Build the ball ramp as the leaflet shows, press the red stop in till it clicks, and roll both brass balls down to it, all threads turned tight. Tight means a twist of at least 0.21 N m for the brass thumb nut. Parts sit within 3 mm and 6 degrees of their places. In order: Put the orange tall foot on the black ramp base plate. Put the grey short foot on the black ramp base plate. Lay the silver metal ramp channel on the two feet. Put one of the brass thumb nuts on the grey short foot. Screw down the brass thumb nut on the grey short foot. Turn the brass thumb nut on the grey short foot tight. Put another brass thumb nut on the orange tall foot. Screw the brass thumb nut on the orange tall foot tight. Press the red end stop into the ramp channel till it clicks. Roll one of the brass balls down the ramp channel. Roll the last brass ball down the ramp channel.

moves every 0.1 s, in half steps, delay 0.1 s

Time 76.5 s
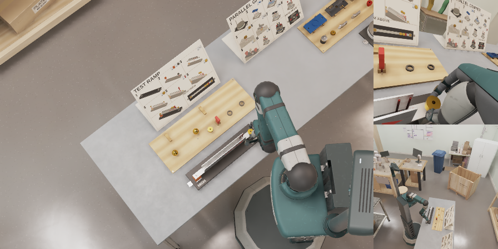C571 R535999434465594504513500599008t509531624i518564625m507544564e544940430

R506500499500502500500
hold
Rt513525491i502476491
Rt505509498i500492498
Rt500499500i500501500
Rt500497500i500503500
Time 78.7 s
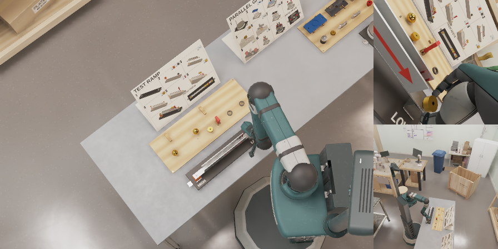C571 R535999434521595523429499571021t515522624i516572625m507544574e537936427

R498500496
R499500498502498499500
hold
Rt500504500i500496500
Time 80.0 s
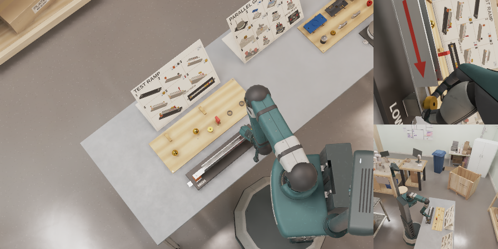C571 R535999433526589537418500557011t515528624i515565625m507544573e535939426

R503498507474542524500i505470486m500500497
R505498506467556533500t504531487i504469486m500500497
R505498506469562537500m500500497
R510498506474566539500t509531487i504470486m500500497
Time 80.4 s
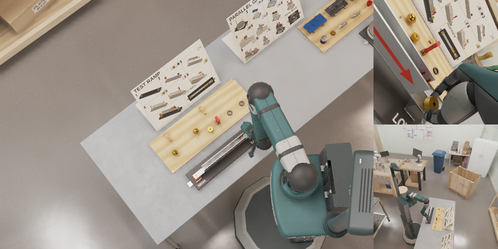C571 R535999434516598514439499579009t510529624i516563625m507544569e538935427

R514498506478570542500i505471487m500500497
R517498503484570545500t515532487m500500497
R518500500490568545500t518532487m500500497
R519502498495562545500
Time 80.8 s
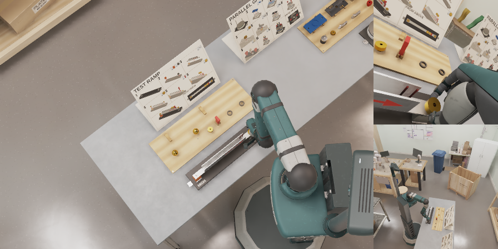C571 R535999434487599499483499599007t503531622i516562625m507544566e542934429

R513502494499554540500t521530488m500501498
R508502494501534526500
R505502496501514511500t514526490
hold
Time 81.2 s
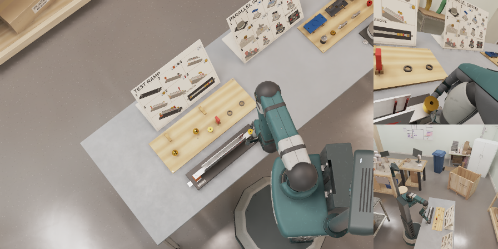C571 R536999434464593505514500599005t502534621i516563625m507545563e545940430

hold
R499500498500500500500
hold
hold
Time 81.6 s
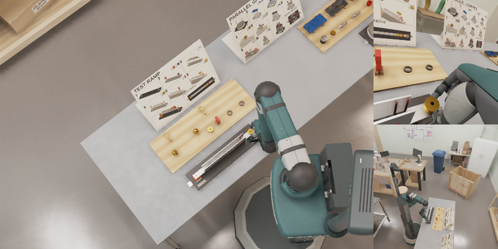C571 R535999434464593505514500599003t500535620i516563625m507545563e545940430

hold
Rt516523492i505471486m500500499
R501500497t514518495i504477490m500500501
R503502496t512503501i501492497m500498504
Rt508490503i498507500m500498508
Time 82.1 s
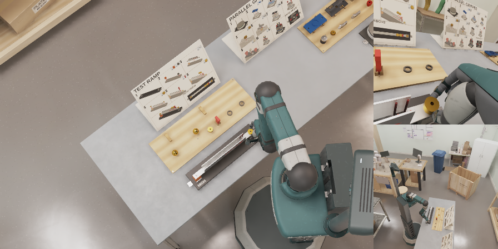C571 R536999434464593505514500599003t500535620i517562625m507545563e545940430

R502500495t513487504i498509501m499500506
R503502496500500500500t515486504i498509501m499500506
R502502499t511492502i499506500m500501505
Rt504498501i500501500m500500502
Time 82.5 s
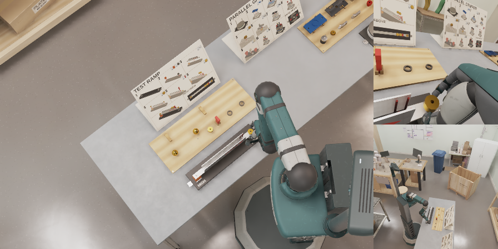C571 R536999434464593505514500599021t514522624i515572626m506543572e545941430

Rt500501500m500500502
Rm500500501
R500500500499498498500
R498498501500478482500
R493496503500452462500
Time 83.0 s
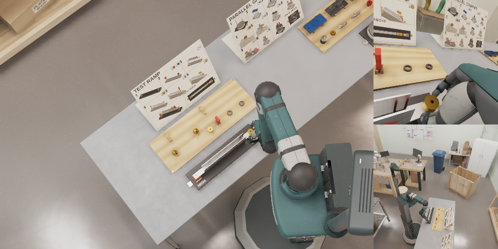C571 R536999434466594504512500599021t515522625i515572626m506543574e545940430

R491496504504434449500
R489498501509424445500
R488500497516418446500
R488500494524418449500
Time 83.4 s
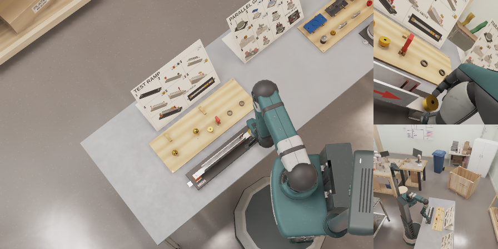C571 R536999434501600501464499593021t515522625i515572626m506543574e542934429

R489500492533424453500
R493502490536432460500
R497502493527456474500
R498502496513482489500
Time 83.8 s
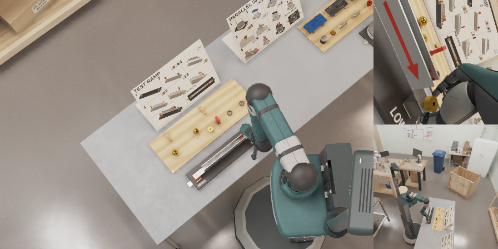C571 R535999433525592531422500562021t515522625i515572626m506543574e536937427

hold
hold
R498498501t500504500i500495500
Rt500505500i500494500
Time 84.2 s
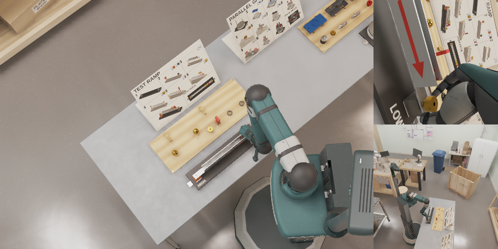C571 R535999433525590535419500559021t515522625i515572626m506543574e536939426

Rt500505500i500494500
Rt500505500i500494500
Rt500505500i500494500
Rt500499500
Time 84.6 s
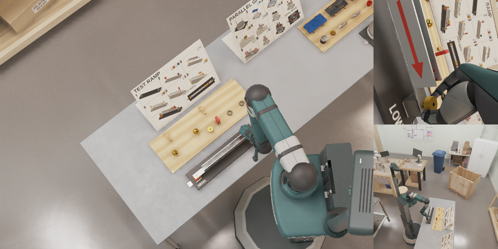C571 R535999434525590535419500559013t515527625i515565626m506543574e535938426

Rt501512497i502487496m500500499
R501500502496504502500t502525491i504476490m500500497
R504500503487518511500t504534486i506468484
R504498505476536520500i506469485m500500497
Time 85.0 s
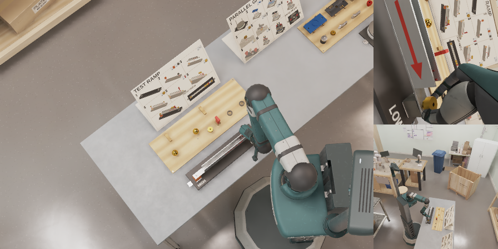C571 R535999434525591532421500561010t515528624i515563625m506544573e536938426

R504496505472550529500t505534486i506468485m500500497
R507498505474556533500m500500497
R509498505477560535500t509534486m500500497
R511498504481562538500
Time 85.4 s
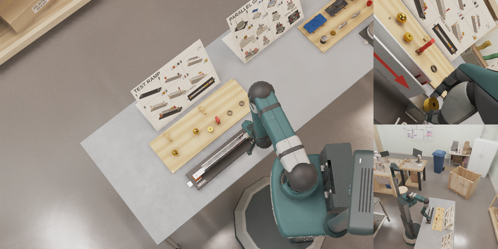C571 R534999434511599508447499585009t508529624i517562625m507544569e538934428

R512500503485562538500t514534486m500500497
R513500500488560539500t518533486m500500497
R515500499493556537500
R517502498496548533500t524533487m500500497
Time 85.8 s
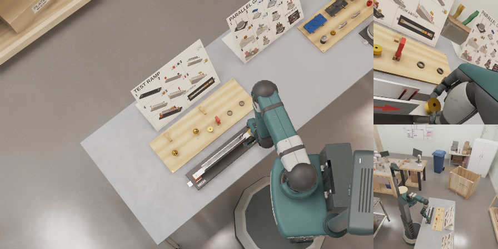C571 R534999434483599498488500599007t501531622i518562625m507544566e542935429

R509502496499530521500
Rt523530487m500501498
R501500497501502502500
Rt515528489
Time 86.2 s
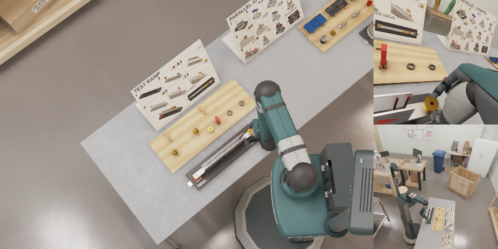C571 R536999434471596502506500600005t503534622i517562626m507544563e544938430

hold
R499500498
R499500498
hold
hold
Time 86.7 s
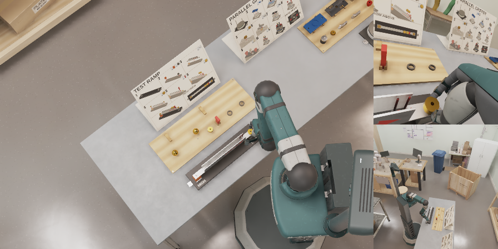C571 R535999434471596502506500600004t501534621i517562625m507545563e544938430

Rt516526491
R501500497t515520494i503476489m500500502
Rt513501501i500495497m500499506
Rt512486503i499511500m500499509
Rt512483503i499515500m500499505
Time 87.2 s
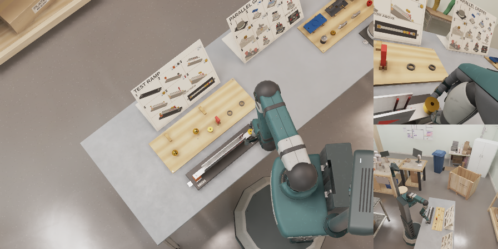C571 R535999434471596502506500600006t501533621i516563625m507544566e544938430

Rt513483502i499515500m500500502
R502500499t506492501i499508500m500500504
Rt503498500i500501500
hold
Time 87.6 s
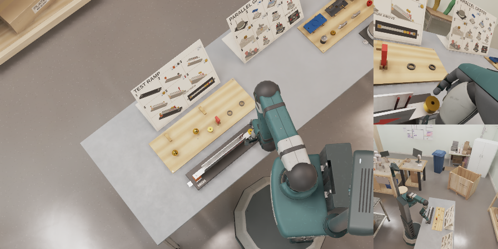C571 R535999434471596502506500600030t515515624i515578625m507543572e544938430

R500500500500500500500
hold
R500498500
R500496500
R500476500
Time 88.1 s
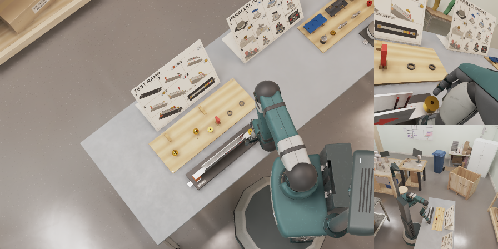C571 R536999434471596502506500600029t516516624i515577625m507543574e544938430

R496452500499498498500
R473438504502486495500
R443438510502470490500
R411458514504458485500
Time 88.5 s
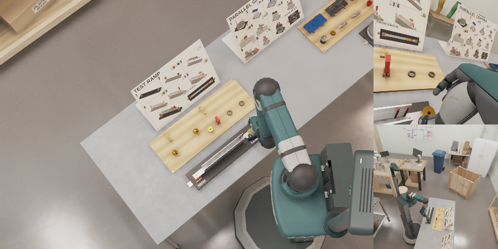C571 R532999434473596501499499600029t516516624i515577625m507543574e543929429

R389482518504448480500
R378496519506444480500
R375498518507446481500
R376500515508448480500
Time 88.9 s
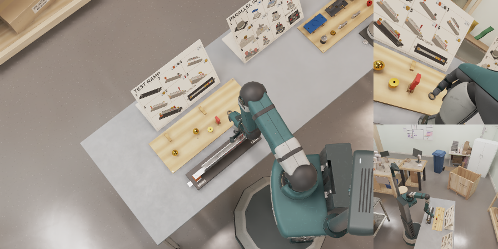C571 R510999438488599497463498593029t516516624i515577625m507543574e530919421

R378504514509450482500
R401526510506462486500
R430552507505474491500
R463564502503486496500
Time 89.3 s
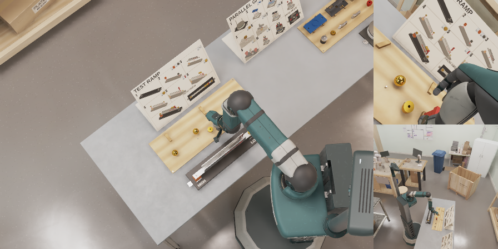C571 R489999441501600500435500576029t516516624i515577625m507543574e518920413

R487558500502494499500
R496536497
R499514498
hold
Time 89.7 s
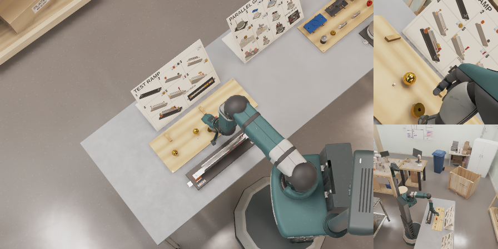C571 R486999441502600501432500573029t516516624i515577625m507543574e515931413

hold
R502520499t500505500i500496500
R502538499
R502546499t500505500i500496500
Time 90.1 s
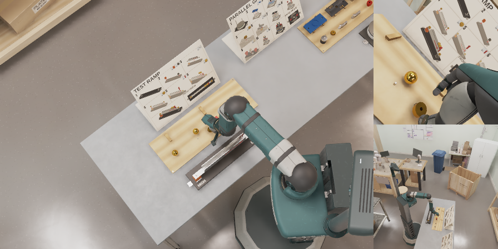C571 R486999441502600502432500573026t516519624i515575625m507543574e515933413

R501540502t499504500i499496500
R501532502t499503500
R500520500t500503500i500496500
R502510499t500503500i500495500
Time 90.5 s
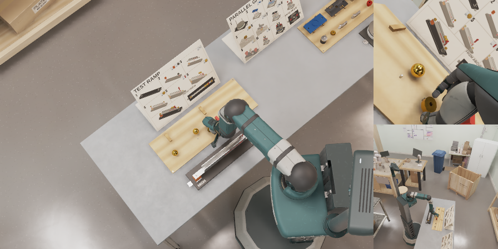C571 R486999442502600502432500574019t515523624i515571625m507543574e515941413

R500504500t500504500
Ri500496500
Rt500504500i501495500
Rt500502500i501497500
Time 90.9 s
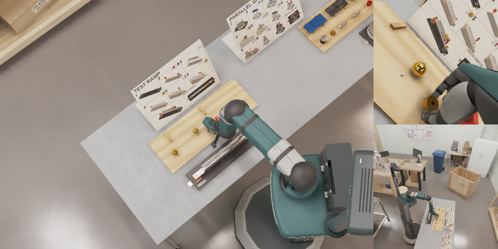C571 R486999442502600502432500574014t515526624i515567625m507543574e515943413

Rt500506498i501493498m500500498
Rt501510497i502489496m500500497
Rt501511497i501489497m500500497
R500494500t501512497m500500497
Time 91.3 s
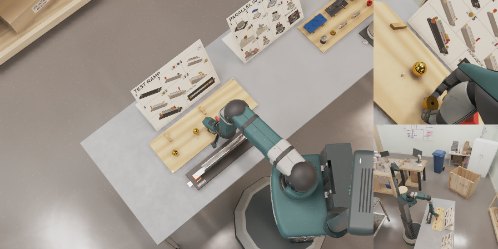C571 R486999442502600502432500574012t515527624i516564625m507543572e515943413

R500470500m500500497
R500442500m500500497
R500412500i502489497m500500497
R497396495
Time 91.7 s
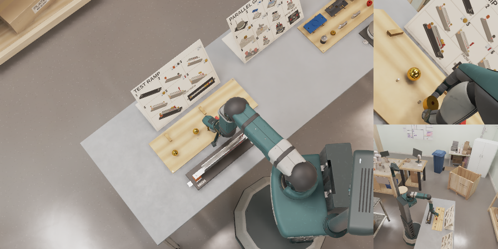C571 R486999441502600502432500574012t515527624i515565625m507544569e515937413

R491398467500494500500t502511498m500500497
R482416435500488500500
R471452403499480498500m500500497
R465484381499474498500
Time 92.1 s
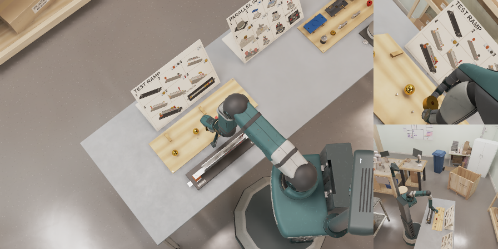C571 R484999433501600502428499569012t515527624i516565625m507544565e514917409

R463498371500470500500
R462502370498470501500m500501499
R461502368498468501500
R462502370497466499500
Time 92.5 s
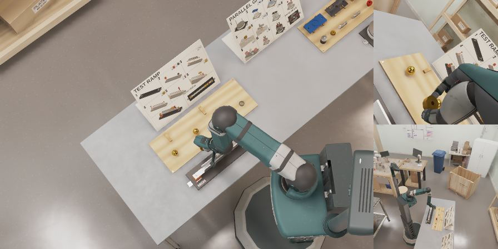C571 R476999407501600502415500552012t515527624i516565625m507544563e504914396

R465510375499468498500
R467522389498472501500
R477542424498480501500
R487552460
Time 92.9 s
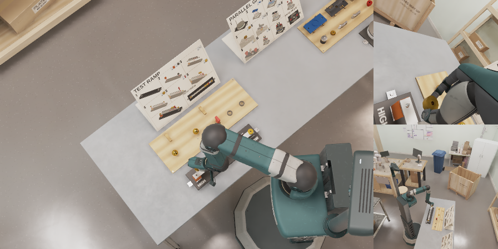C571 R470999384501600502406500533012t515527624i516565625m507545563e494916380

R496536482498496501500
hold
R498500496
hold
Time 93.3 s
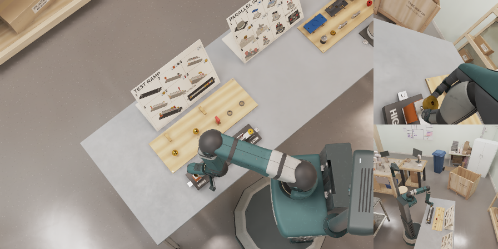C571 R469999381501600502405500530012t515527624i516565625m507545563e491923377

R499502498
R498508501
R497514504
R499516503
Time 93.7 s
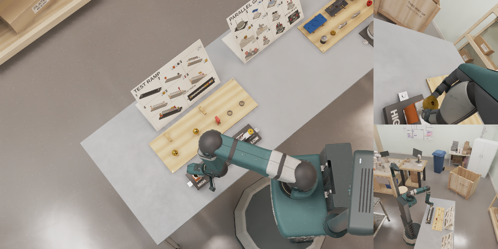C571 R469999380501600502405500530012t515527624i516565625m507545563e491924376

R500514500
R500510500
R500508500
R500506500t503511497i501490497
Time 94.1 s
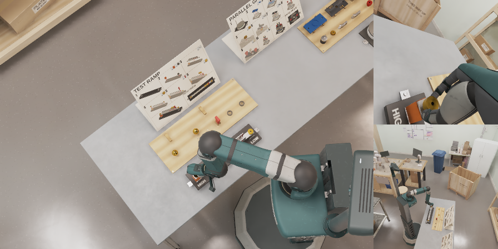C571 R469999381501600502405500530012t515527624i516564625m507545563e491927377

hold
hold
R500500500
hold
hold
hold
R500500500
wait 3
Rt502508498i501494498
R500502500500500500500t500502500i500498500
Rt500499500i500501500
R500502500t500497500i500503500
Rt500495500i500506500m500500501
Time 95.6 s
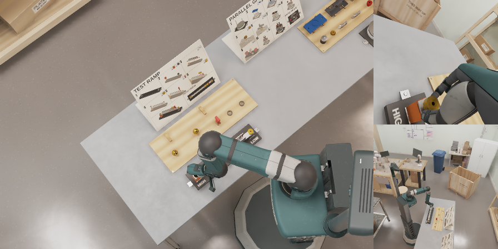C571 R469999381501600502405500530015t515526624i515566625m507545563e491927377

Rt500489500i500512500m500499505
Rt500492500i500510500m500498507
Ri500506500m499499507
Rm499500506
